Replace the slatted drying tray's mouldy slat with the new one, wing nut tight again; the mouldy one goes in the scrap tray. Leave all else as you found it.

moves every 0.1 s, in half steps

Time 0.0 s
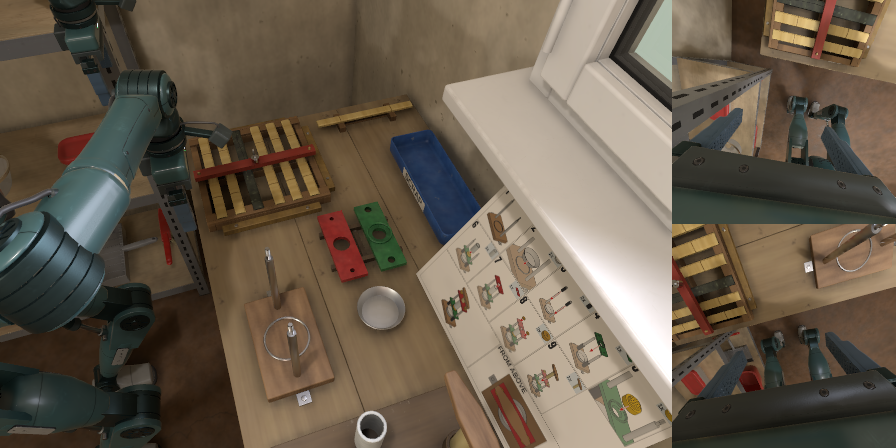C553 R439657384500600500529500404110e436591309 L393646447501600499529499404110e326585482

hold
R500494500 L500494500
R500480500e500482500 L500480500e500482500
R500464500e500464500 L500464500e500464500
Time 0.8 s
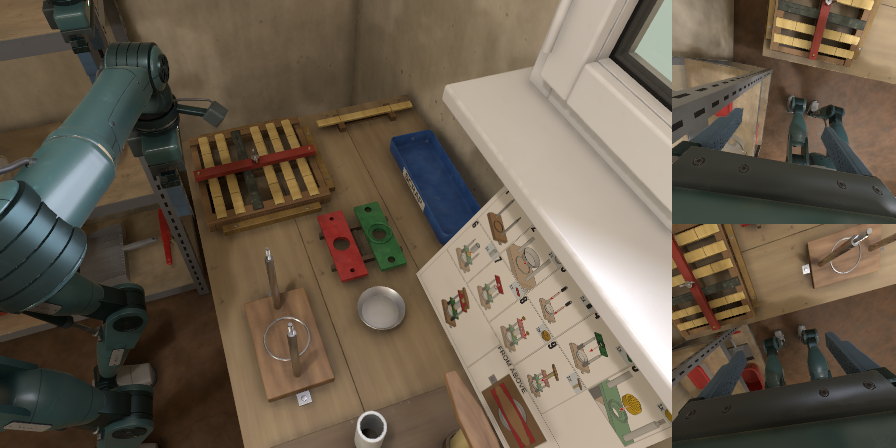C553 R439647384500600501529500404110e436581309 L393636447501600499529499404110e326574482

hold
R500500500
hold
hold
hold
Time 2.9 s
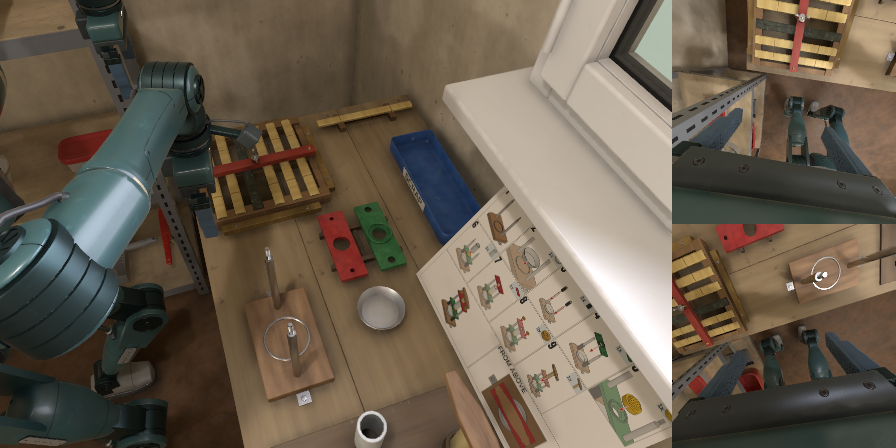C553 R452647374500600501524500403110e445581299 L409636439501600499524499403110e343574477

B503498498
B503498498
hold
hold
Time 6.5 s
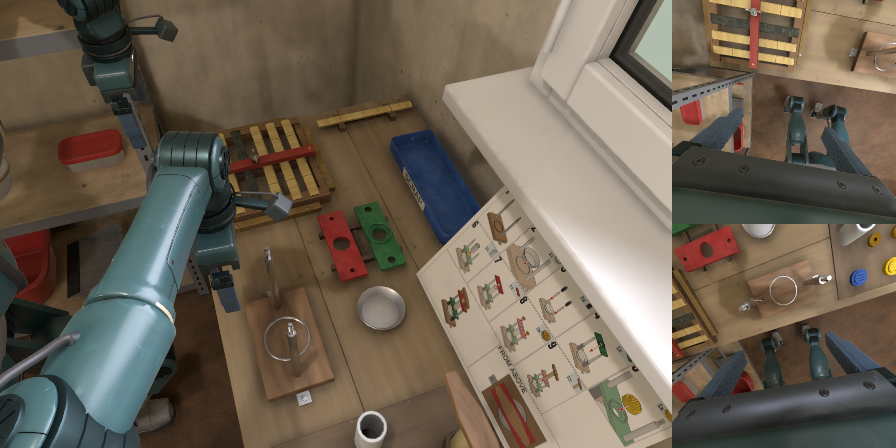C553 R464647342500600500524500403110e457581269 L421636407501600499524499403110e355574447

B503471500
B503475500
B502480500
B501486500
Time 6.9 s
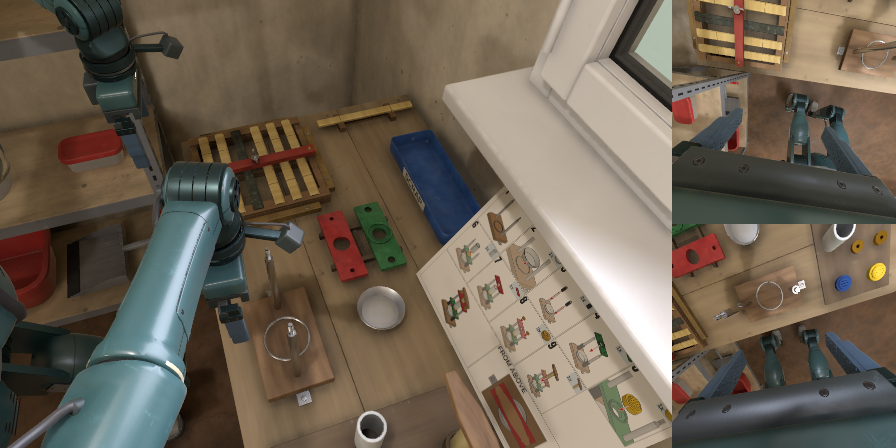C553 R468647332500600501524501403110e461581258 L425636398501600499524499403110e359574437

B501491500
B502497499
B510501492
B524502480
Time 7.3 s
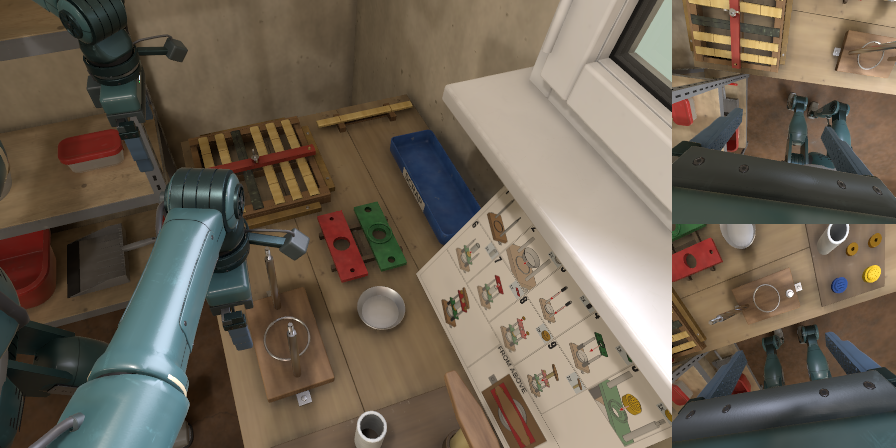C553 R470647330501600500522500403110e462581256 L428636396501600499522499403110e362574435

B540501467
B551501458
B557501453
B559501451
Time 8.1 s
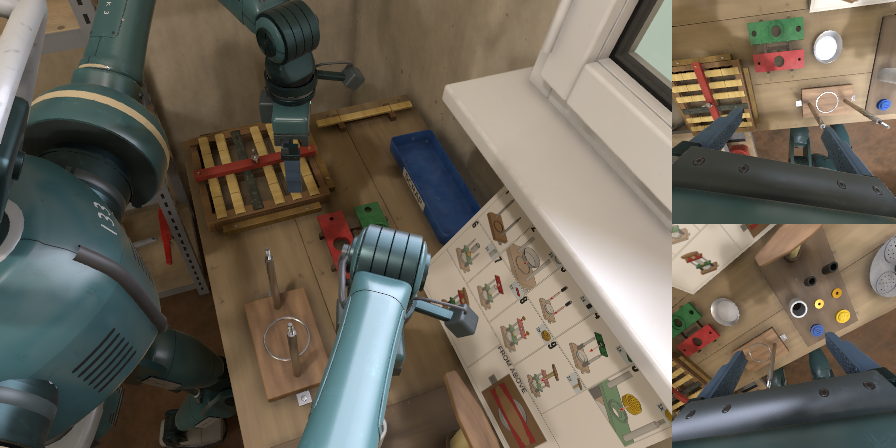C553 R514648312500600500498500400110e487581242 L489636386500600499499499400110e433574440

hold
hold
hold
hold
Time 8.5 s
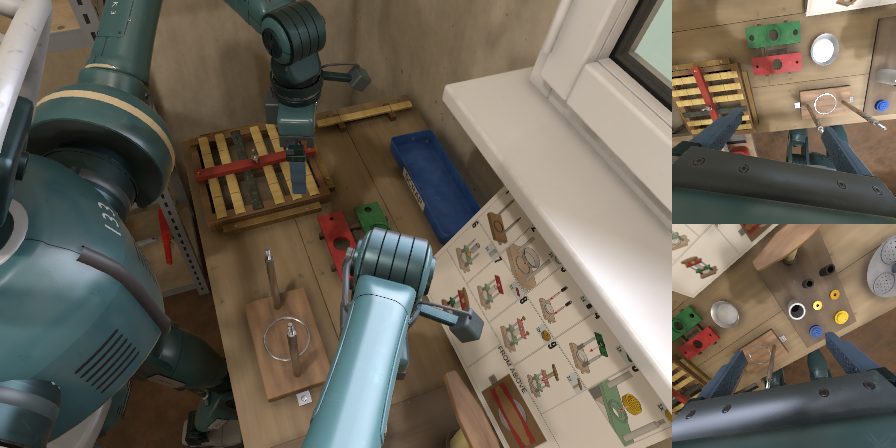C553 R514647312500600500498500400110e488581241 L489636386500600499498499400110e436574440

hold
hold
hold
L492510514500508500460
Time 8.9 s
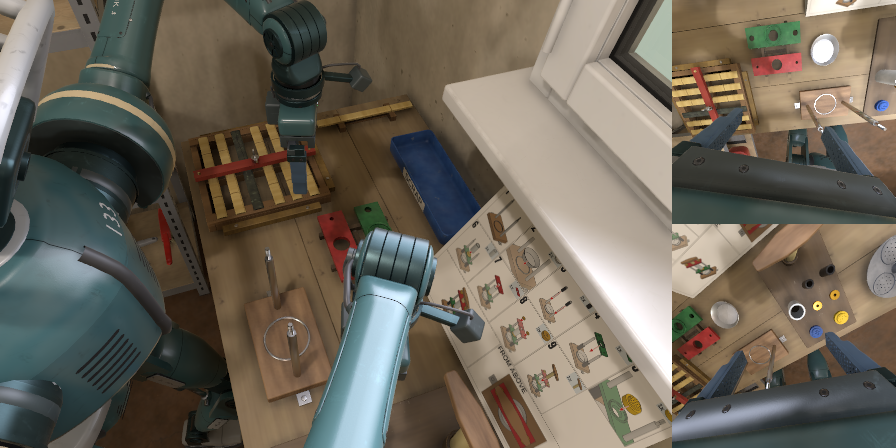C553 R514647312500600500498500400110e488581241 L489636386500600499497499400110e436574440

L486524531500516500460
L478538549500524500460
L473544558500530500460
L475540550500528500460
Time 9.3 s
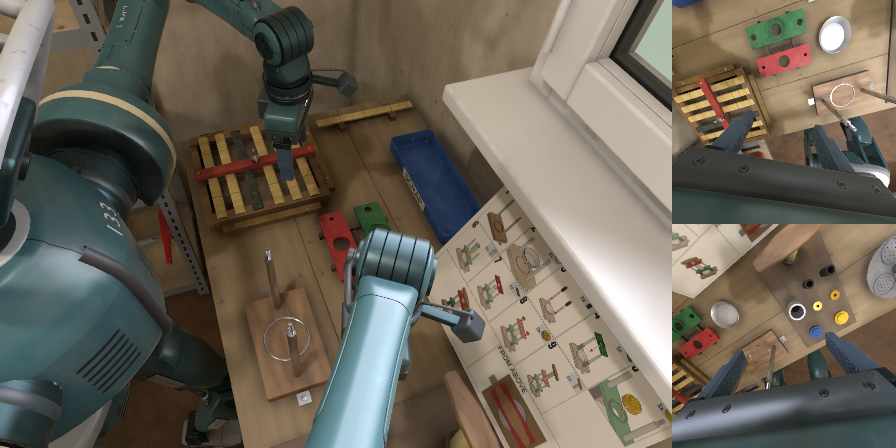C553 R514647312500600500498500400110e488581241 L484644397500600498479498402076e431591448

L481532540502522501464
L486526531503518499500e510658515
L486526531503518499500e512658499
L484528534502518501500e490612493
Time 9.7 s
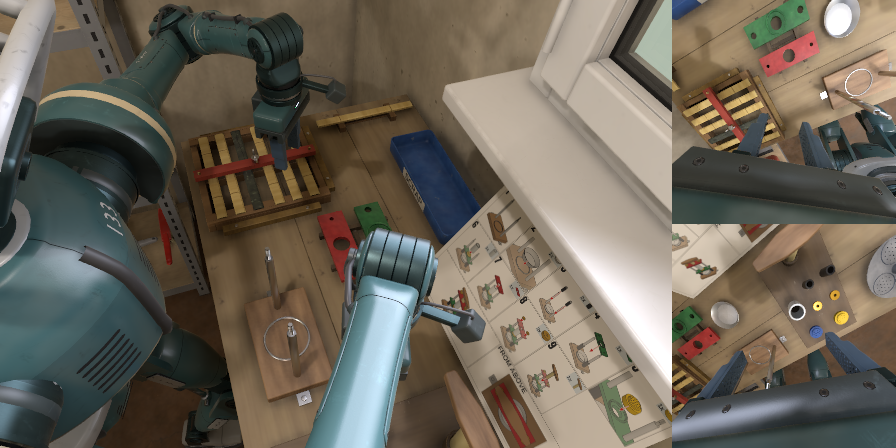C553 R514647312500600500498500400110e488581241 L481650403501600499465499406045e431623452

L482528538502518501500e462558495
L482528538502518501500e452530497
L481530540502520501500e446526496
L476538548500526500500e433534489
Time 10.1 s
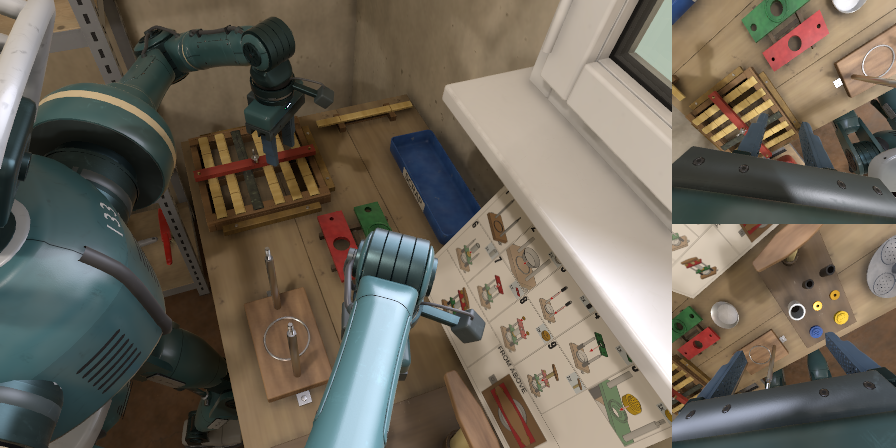C553 R514647312500600500498500400110e488581241 L477657412500600499451499413045e422634450

L470548559502532501500e421540482
L467554566502536501500e414532478
L466554568502538501500e410518477
L467552569502538501500e421514473
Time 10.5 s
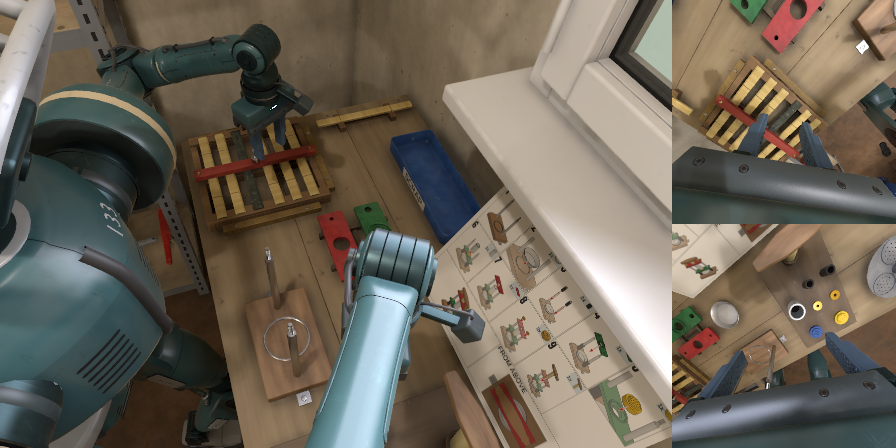C553 R514647312500600500498500400110e488581241 L469668426500600499430500429045e404640446

L468552567502538501500e432518470
L468554567500538500500
L468554567500538500500
L468552564502536501500e459518471
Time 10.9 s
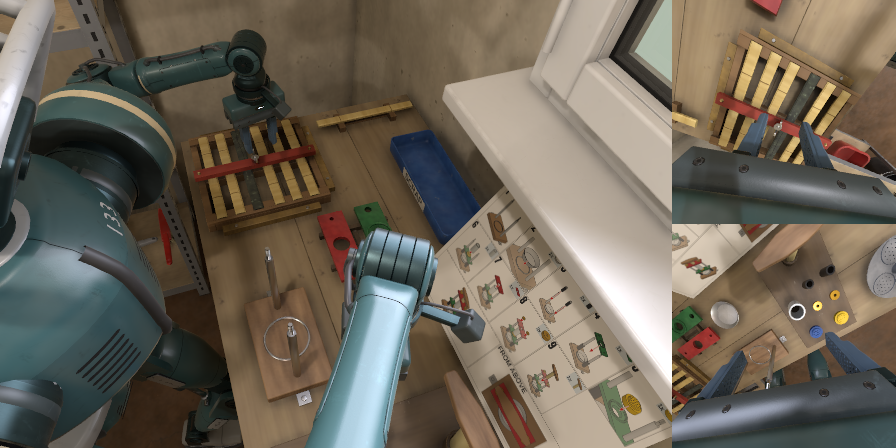C553 R514647312500600500498500400110e488581241 L462680441500600499413500450045e391644439

L471546557502532501500e468514476
L479536543502526501500
L485526533502518501500
L492514519500510500500
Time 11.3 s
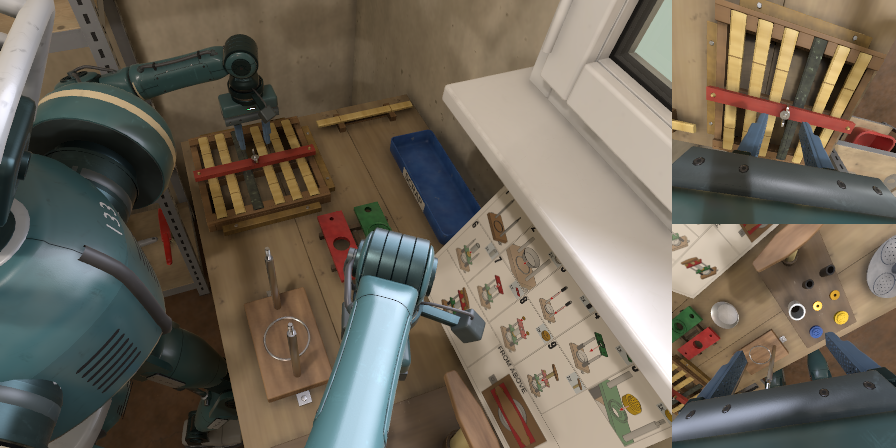C553 R514647312500600500498500400110e488581241 L458687449500600500406500465045e386646435

L497508510501506498500
hold
hold
hold
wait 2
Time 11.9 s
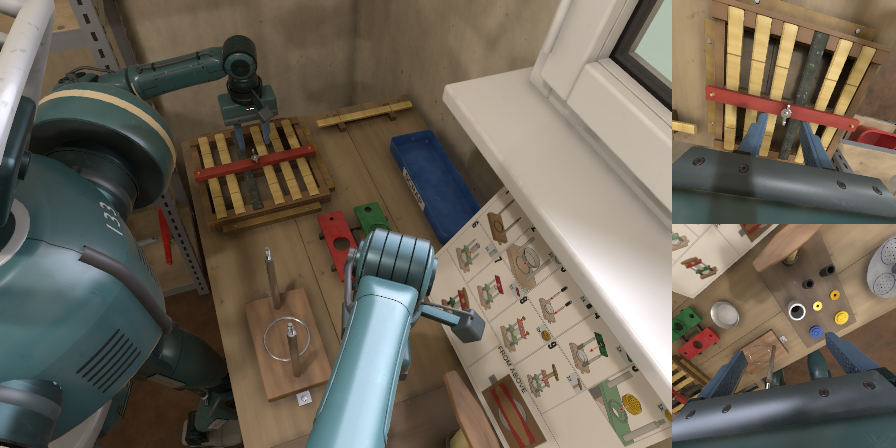C553 R514647312500600500498500400110e488581241 L457688450500600500406500467045e385646434

L495516502
L492532502497500501500
L493540501
L497536501e498522487
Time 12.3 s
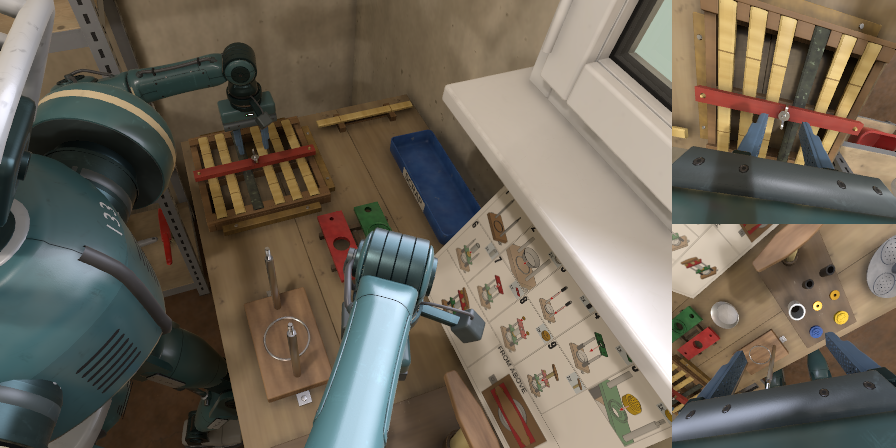C553 R514647312500600500498500400110e488581241 L456692450500600499406500467045e384647433

L500534500e498532483
L500530500e500526487
L500520500
L500510500
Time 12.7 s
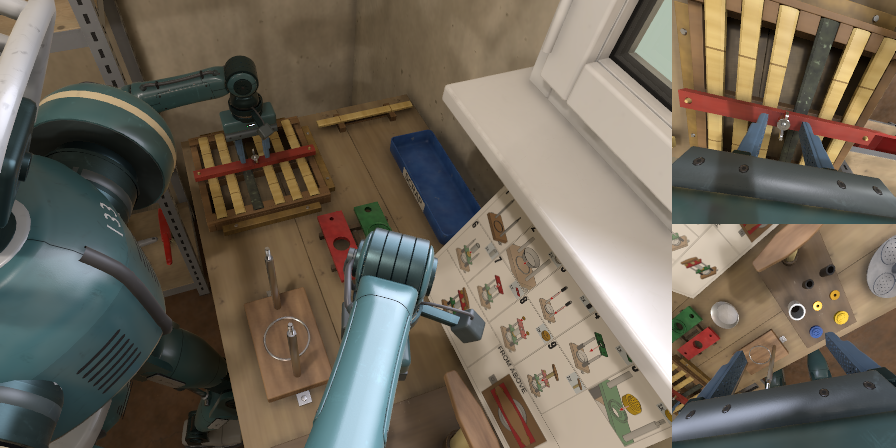C553 R514647312500600500498500400110e488581241 L456699450500600499406500467045e384652431

L500504500
L500502500
hold
L500500500500500500460
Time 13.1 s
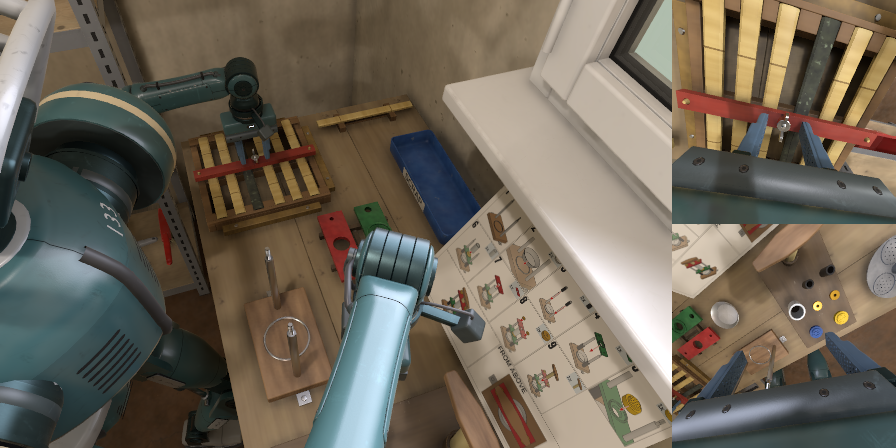C553 R514647312500600500498500400110e488581241 L456700450500600499406500467045e384652431

L500500500500500500460
L500500500500500500462
hold
hold
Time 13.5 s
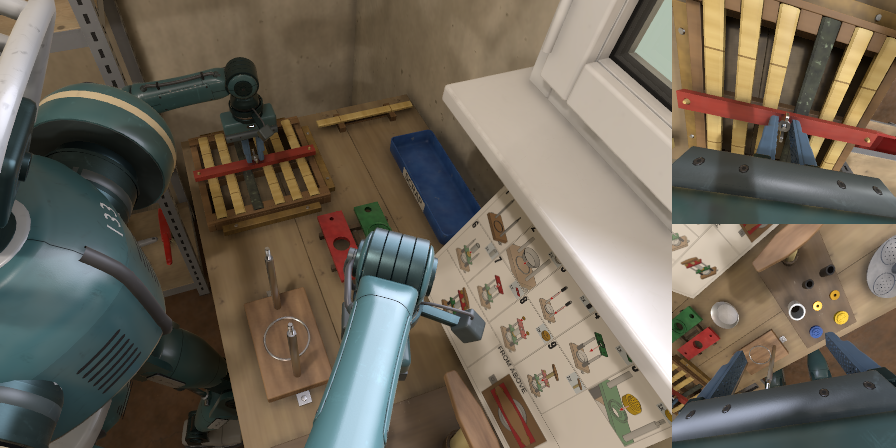C553 R514647312500600500498500400110e488581241 L456700450500600499406500467017e384652431

hold
L500500500500476500500
L500500500500434500500
L500500500500404500500
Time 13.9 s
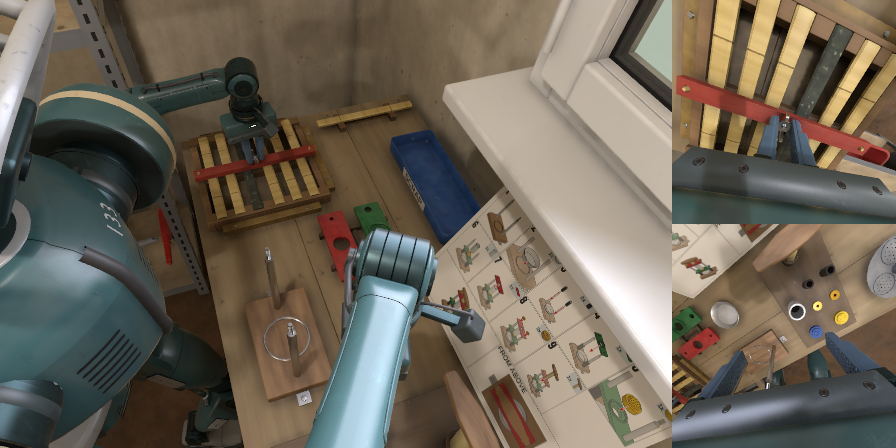C553 R514647312500600500498500400110e488581241 L456700450500600499411500455016e385654429

L500500500501394498500
L500500500501392498500e506524485
L500500500500392500500e500506496
L500500500498394499500e498500499
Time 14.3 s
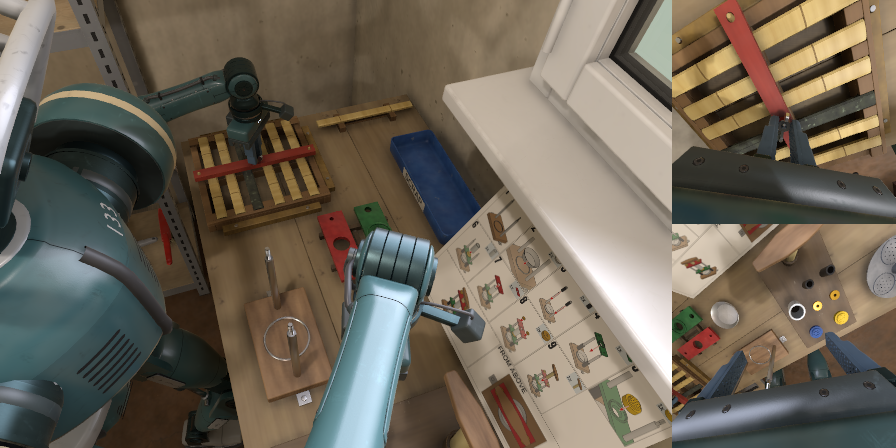C553 R514647312500600500498500400110e488581241 L456700450500600499477500403016e386659427

L500500500498392499500e497498501
L500500500500392500500e499504497
L500500500500392500500e501502498
L500500500498392499500e499502497
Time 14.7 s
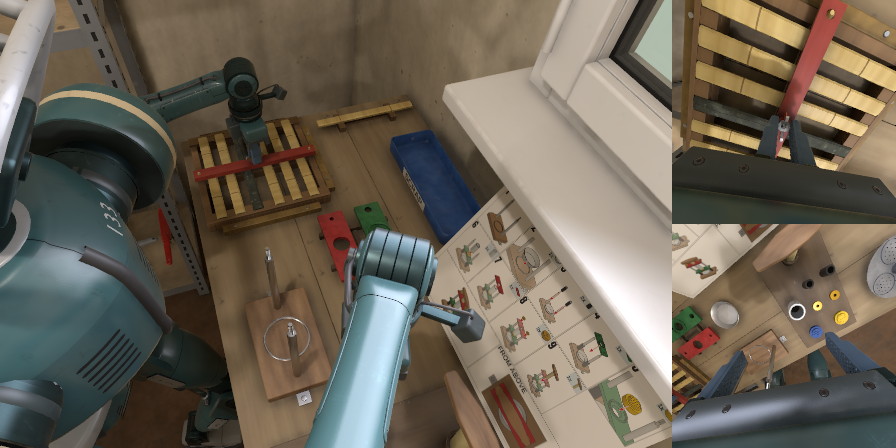C553 R514647312500600500498500400110e488581241 L456700450501600500553499415016e386659426

L500500500498392499500e499502497
L500500500498392499500e498500499
L501500498500392500500e497498501
L501500498500392500500e498500499
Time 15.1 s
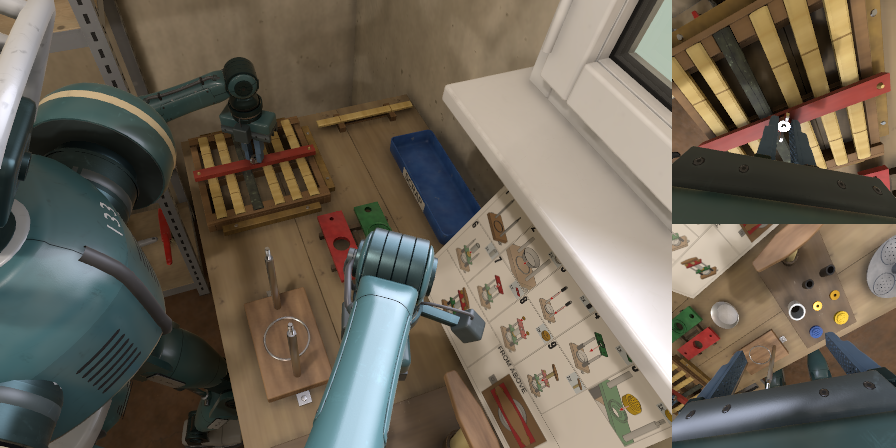C553 R514647312500600500498500400110e488581241 L456700450500600500598500480016e386659426

L501500498499394497500e497498501
L500500500499390497500e499504497
L500500500499392497500e502504496
L500500500500392500513e502504496
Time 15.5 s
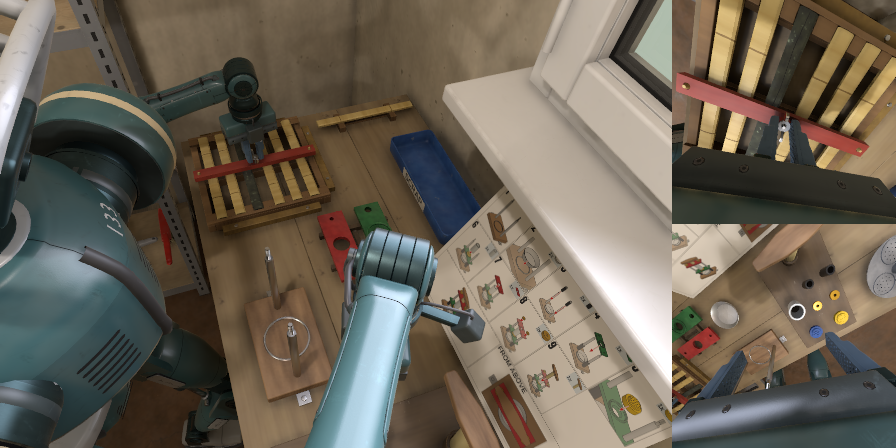C553 R514647312500600500498500400110e488581241 L456700450501600500583500556016e386660426

L500500500500394500500e502504496
L502500501501440498500
L500500500501526498500
L500500500500588500535e486462522
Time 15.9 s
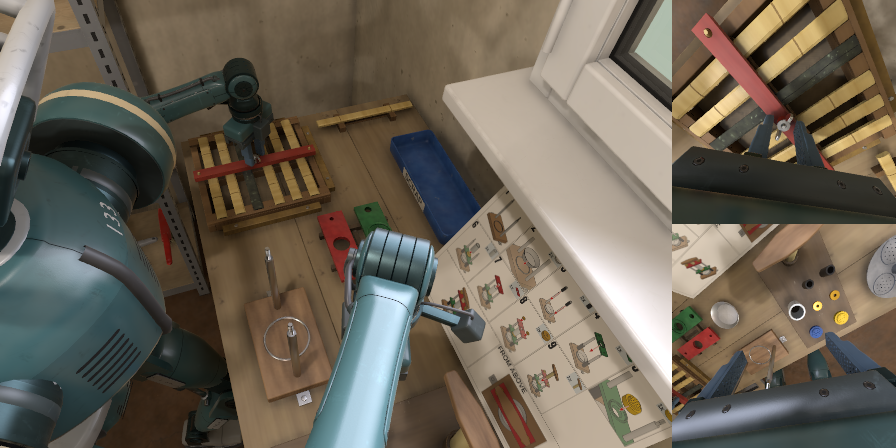C553 R514647312500600500498500400110e488581241 L456700450501600500552499585029e386659426

L500500500500610500500
L500500500500612500500
L501500498500612500500e496478512
L501500498500612500500e498486508
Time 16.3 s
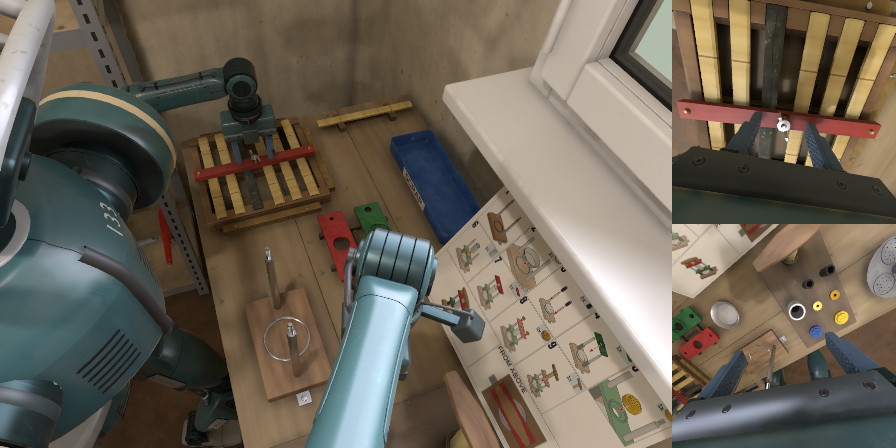C553 R514647312500600500498500400110e488581241 L456700450501600500597499523061e383651430

L500500500500612500500e499496502
L500500500502612501500e502498501
L500500500502610501500e503504499
L500500500500612500500e501496503
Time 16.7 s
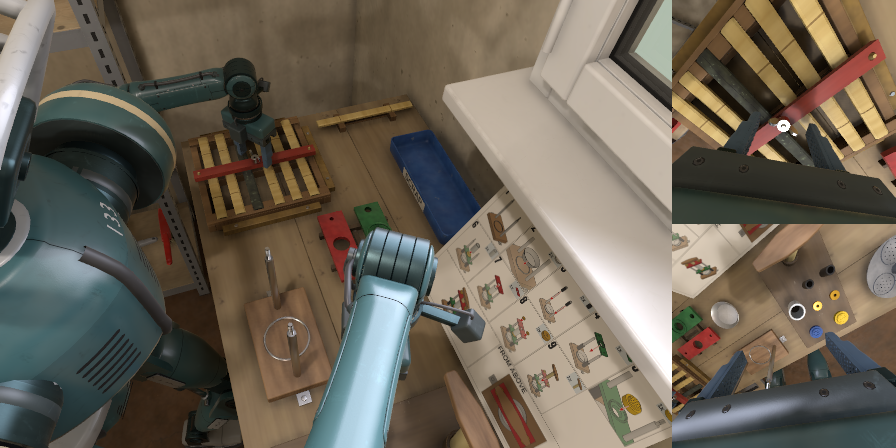C553 R514647312500600500498500400110e488581241 L456700450501600500577499436064e383651431

L500500500500612500500e502500501
L500500500502610501500e503502499
L500500500502612501500e504502500
L500500500500612500465e503504499
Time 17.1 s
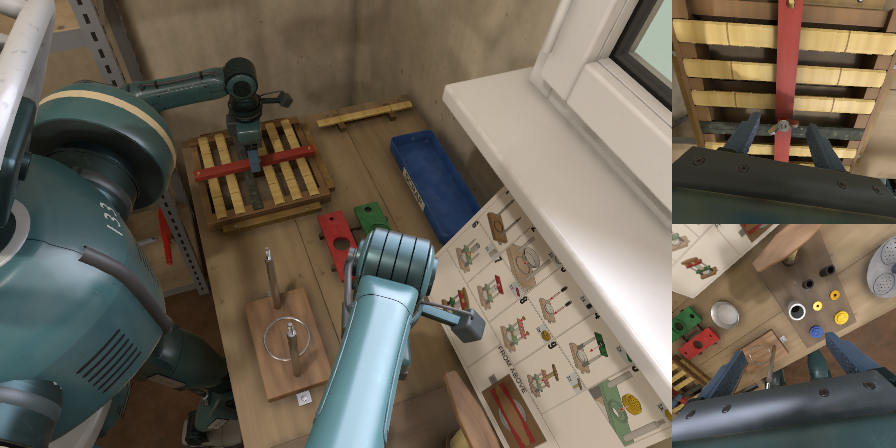C553 R514647312500600500498500400110e488581241 L456700450501600500505500400064e383651431

L500500500499612502500e501498503
L500500500500586500500
L500500500500542500500
hold
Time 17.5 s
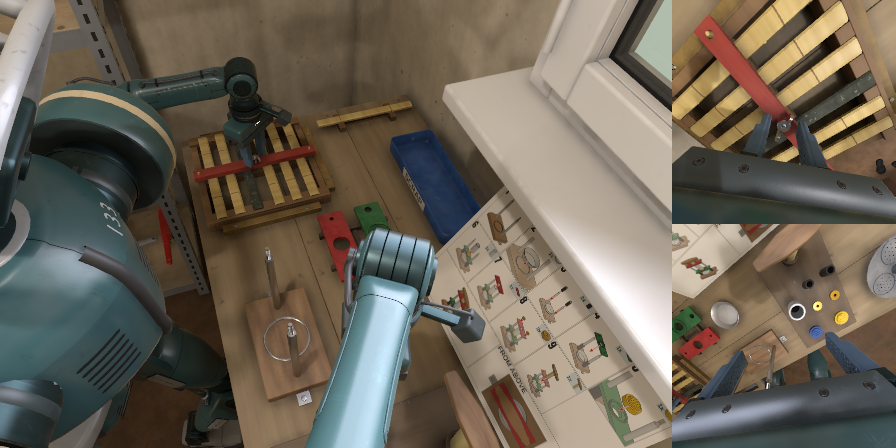C553 R514647312500600500498500400110e488581241 L456700450501600499448499414036e383649432

hold
hold
hold
hold
L500500500500454500500
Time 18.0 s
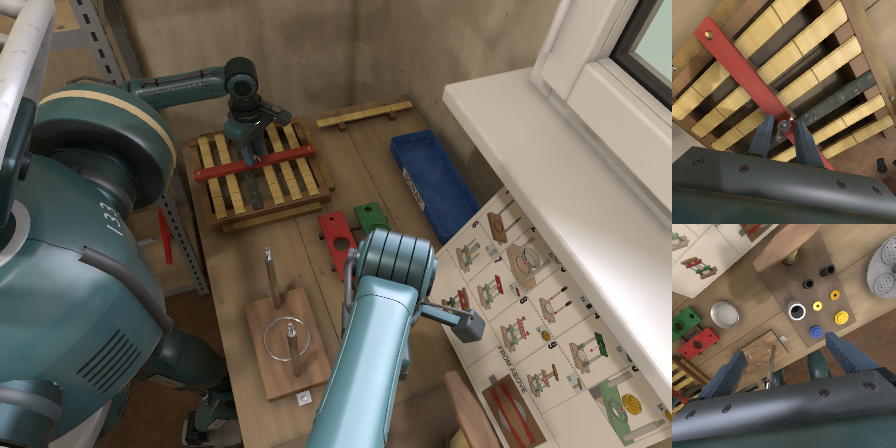C553 R514647312500600500498500400110e488581241 L456700450500600499451499413029e383649432

L500500500500410500500
L500500500500392500500
L500500500500390500500
L500500500500388500500e510534481
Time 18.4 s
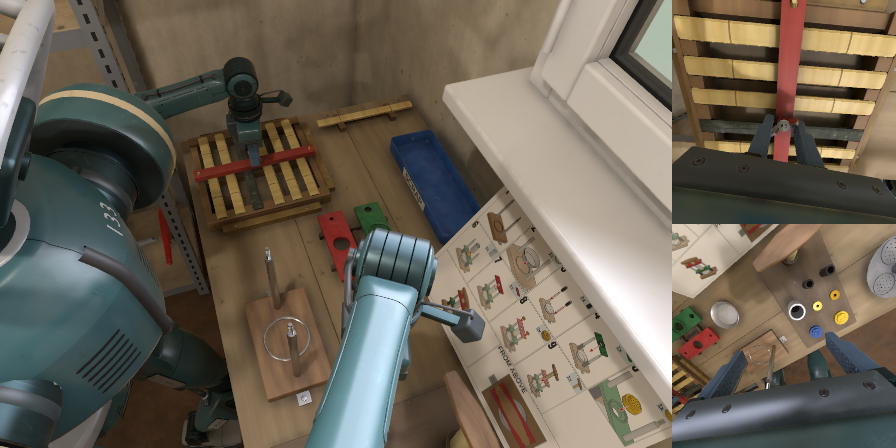C553 R514647312500600500498500400110e488581241 L456700450501600499517499402030e385657428

L500500500500386500500e506518489
L500500500500388500500e499504497
L500500500498390499500e500506496
L500502500498388499500e499502497
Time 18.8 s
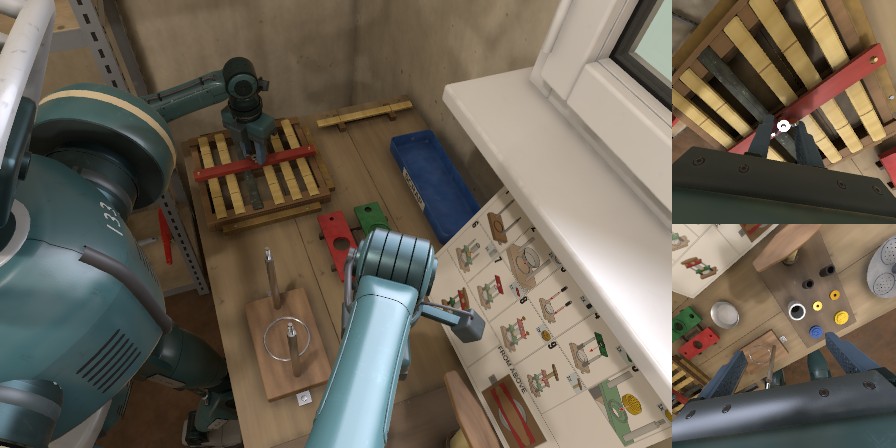C553 R514647312500600500498500400110e488581241 L456700450501600499590499456030e386660426

L500502500500390500500e496496503
L500500500500390500500e500502500
L500500500500388500500e500502500
L500500500500388500500e497496501
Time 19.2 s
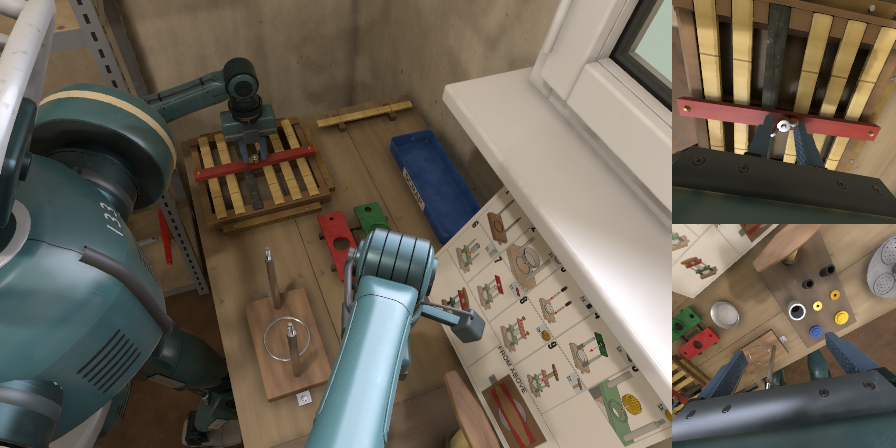C553 R514647312500600500498500400110e488581241 L456700450500600500594500535030e386660426

L500500500500388500500e500500500
L500500500501386498500e498500499
L500500500501402498500e502506496
L500500500500480500500
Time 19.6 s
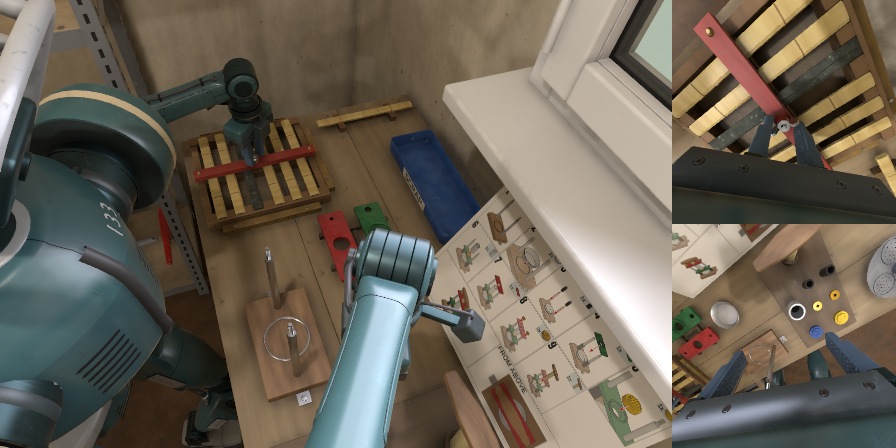C553 R514647312500600500498500400110e488581241 L456700450500600500548499588029e386660426

L500500500500562500535
L500500500500604500500
L500500500500610500500e488454523
L500500500500612500500
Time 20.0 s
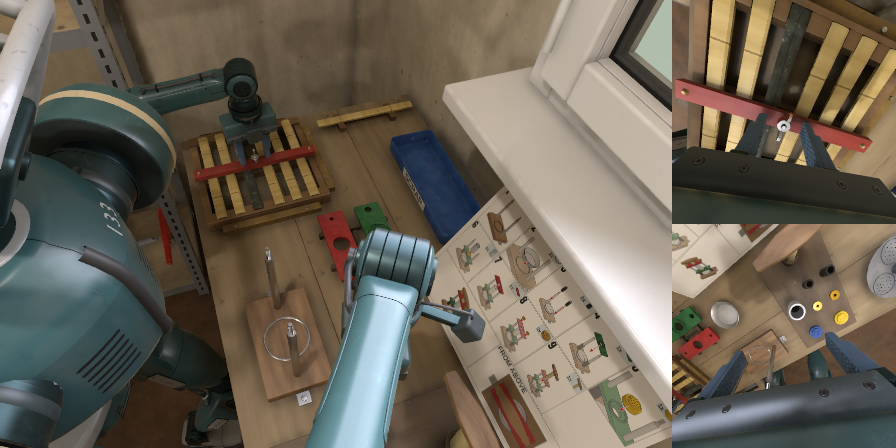C553 R514647312500600500498500400110e488581241 L456700450501600500595499533053e384653430

L500500500500612500500e498484508
L501500498500612500500e501496503
L501500498500610500500e502500501
L500500500502612501500e503504499
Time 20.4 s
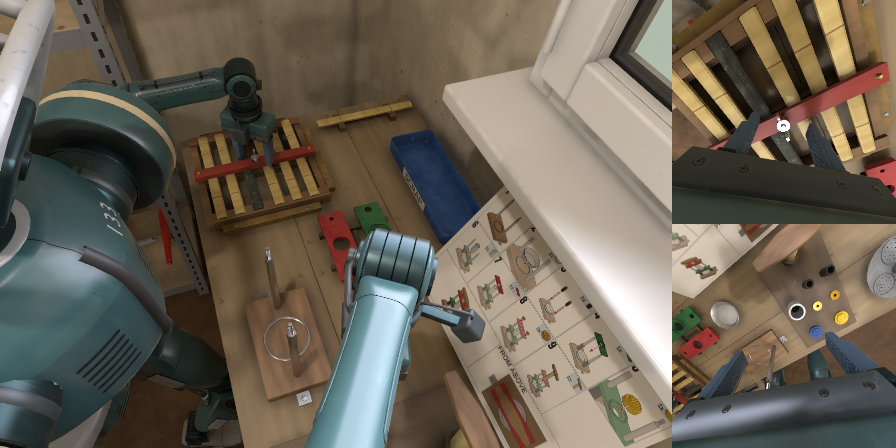C553 R514647312500600500498500400110e488581241 L456700450501600500588499452065e383650431

L500500500502612501500e502502501
L500500500500610500500e503504499
L500500500500612500500e501496503
L500500500500612500500e502498501
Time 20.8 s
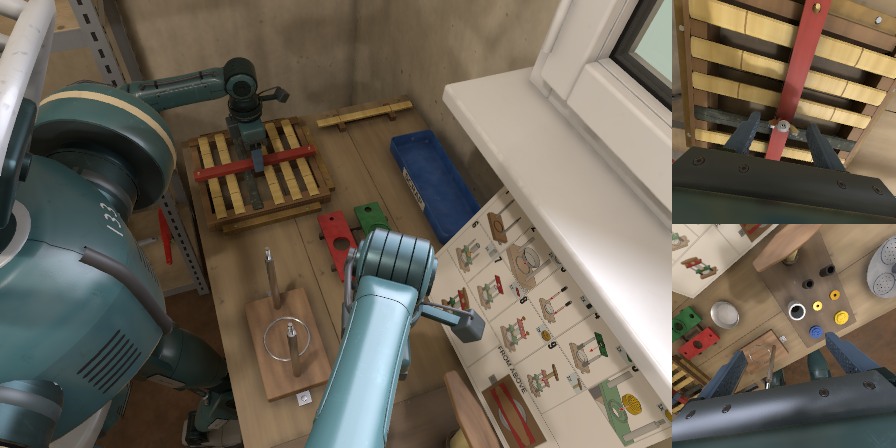C553 R514647312500600500498500400110e488581241 L456700450501600499535499406065e383651431

L500500500502612501465e502498501
L500500500502612501500e503504499
L500500500500604500500
L500500500500564500500
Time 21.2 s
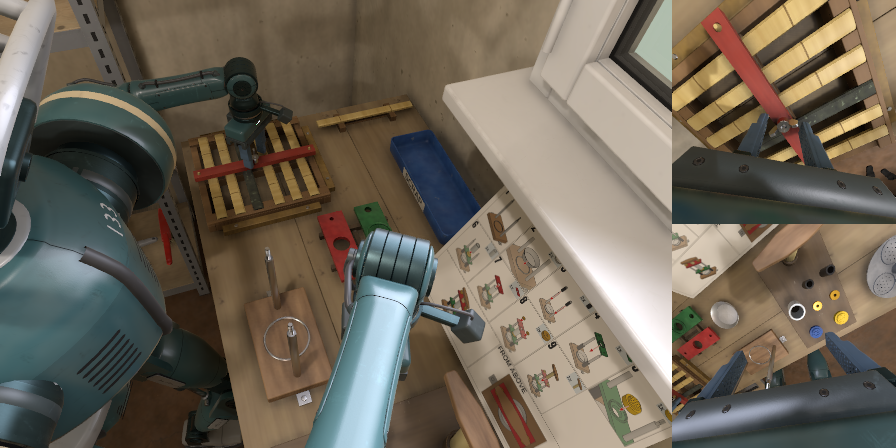C553 R514647312500600500498500400110e488581241 L456700450501600499451500413040e383650431

hold
L500500500500504500500
hold
hold
hold
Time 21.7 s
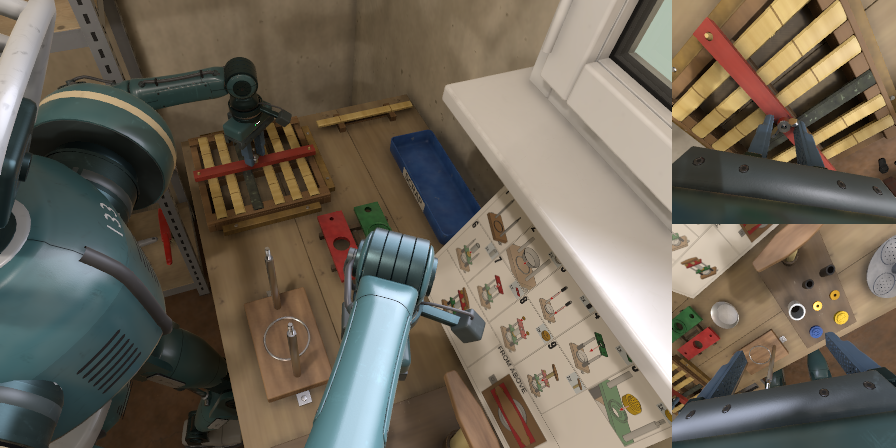C553 R514647312500600500498500400110e488581241 L456700450501600499447500415030e383649432

L500500500500454500500
L500500500500408500500
L500500500500390500500
L500500500500388500497
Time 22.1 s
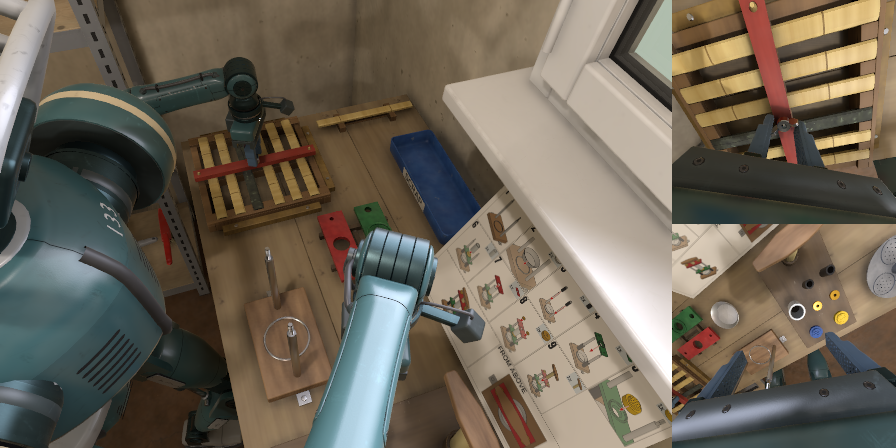C553 R514647312500600500498500400110e488581241 L456700450501600499497499400030e384654429

L500500500500386500509
L500500500498388499490e507520488
L500500500498388499500e501500498
L500500500500388500500e501502498
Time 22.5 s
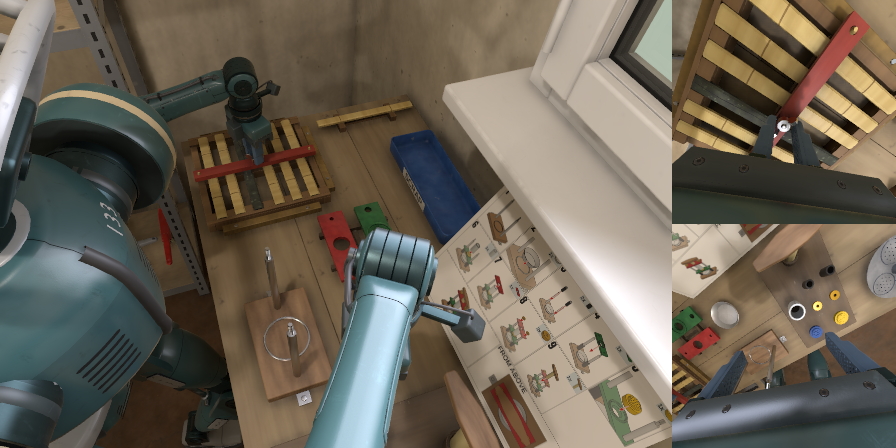C553 R514647312500600500498500400110e488581241 L456700450501600499564499423023e386659426

L500500500500388500509e501502498
L500502500500388500500e496496503
L500500500500388500500e500500500
L500500500500388500500e500502500
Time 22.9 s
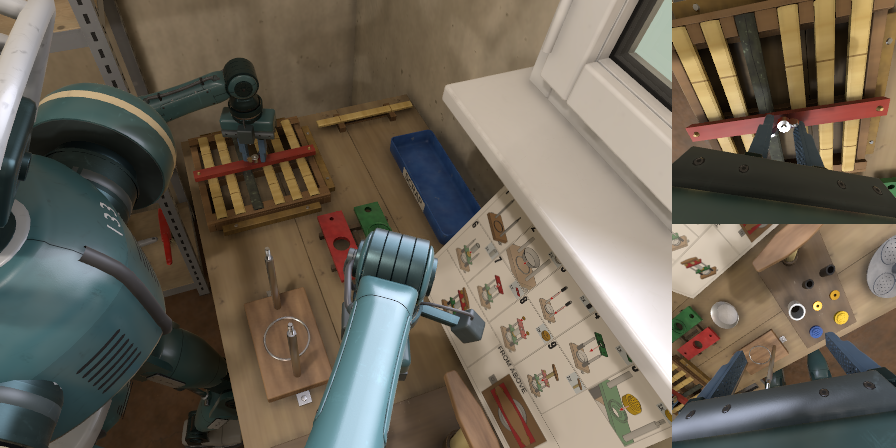C553 R514647312500600500498500400110e488581241 L456700450500600500600500505029e386659426

L500500500499388497500e497496501
L500500500501386498500e501502498
L500500500500388500500e500500500
L500500500500404500500e504506497
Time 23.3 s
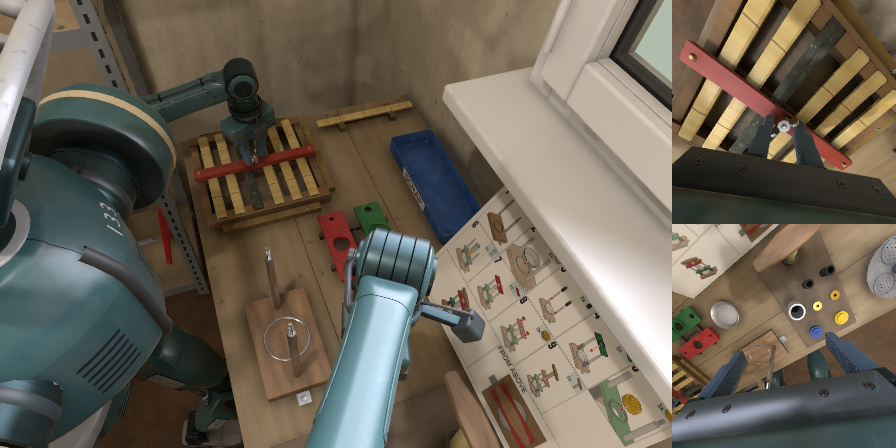C553 R514647312500600500498500400110e488581241 L456700450500600500564500577029e386660426

L500500500500480500500
L500500500500562500535
L500500500500604500500e485456524
L500500500500612500500
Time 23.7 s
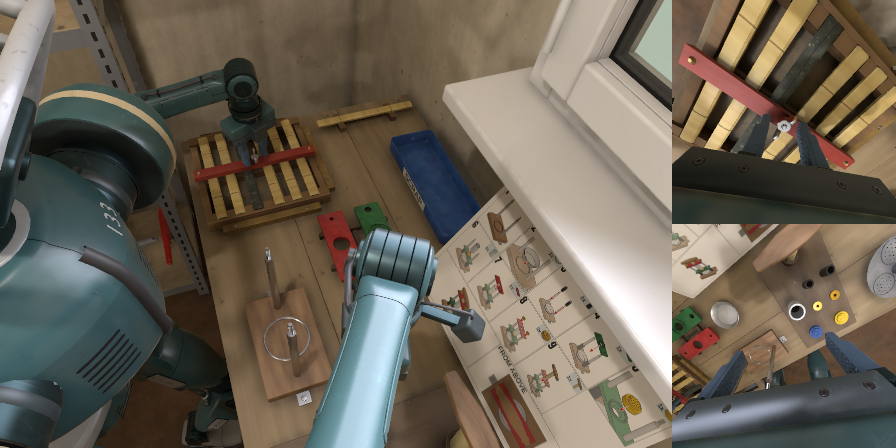C553 R514647312500600500498500400110e488581241 L456700450500600500580499560042e384655429

L500500500500612500500
L501500498500612500500e496486507
L500500500500612500500e499494502
L500500500500612500500e500500500
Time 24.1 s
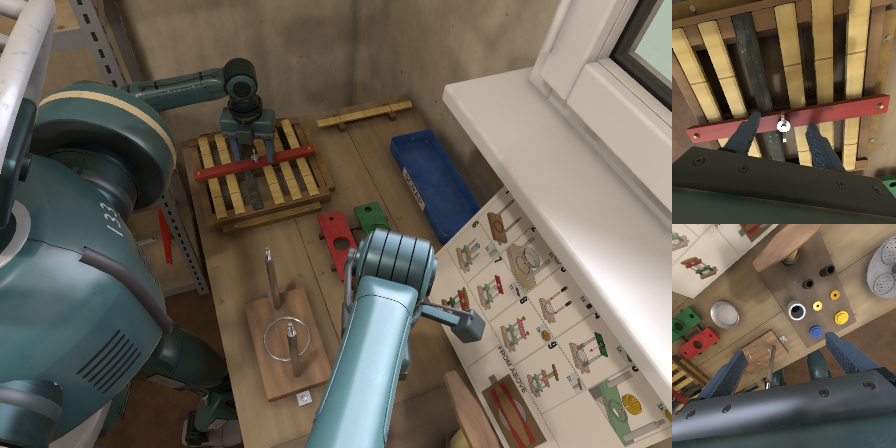C553 R514647312500600500498500400110e488581241 L456700450501600500598499482064e383651431

L500500500500612500500e503502499
L500500500500610500500e500500500
L500500500502612501500e503504499
L500500500502612501500
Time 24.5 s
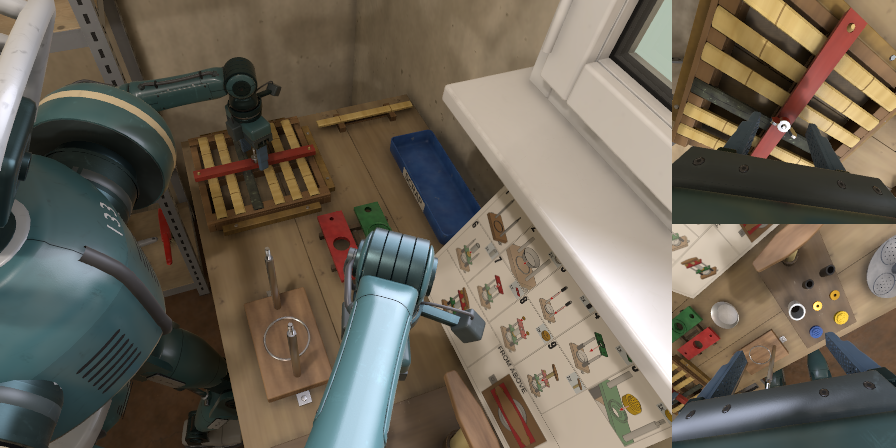C553 R514647312500600500498500400110e488581241 L456700450501600500553499415064e383651431

L500500500500610500500e502500501
L500500500500612500465e503502499
L500500500502610501500e504506497
L500500500502604501500
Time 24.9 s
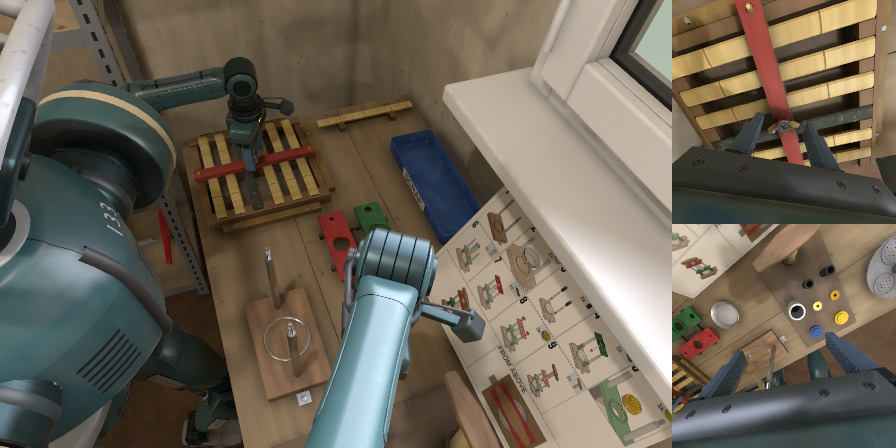C553 R514647312500600500498500400110e488581241 L456700450501600499474500404052e383651431

L500500500500566500500
L500500500
hold
hold
hold
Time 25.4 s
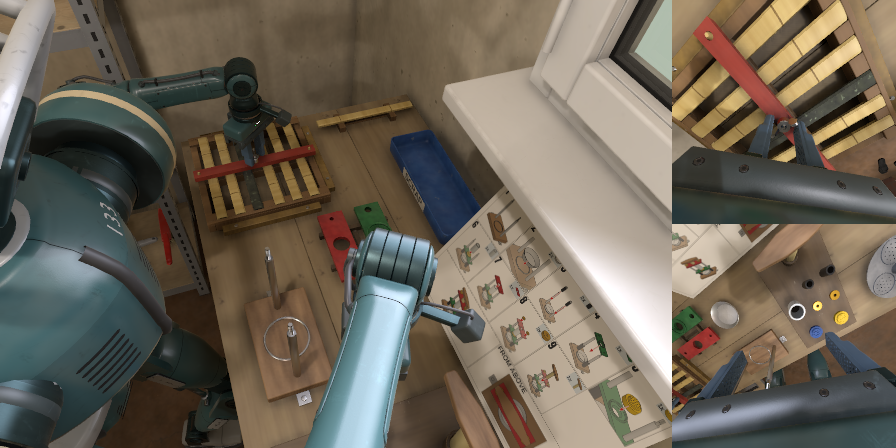C553 R514647312500600500498500400110e488581241 L456700450501600499447500415029e383649432

hold
L500500500500454500500
L500500500500408500500
L500500500500392500500
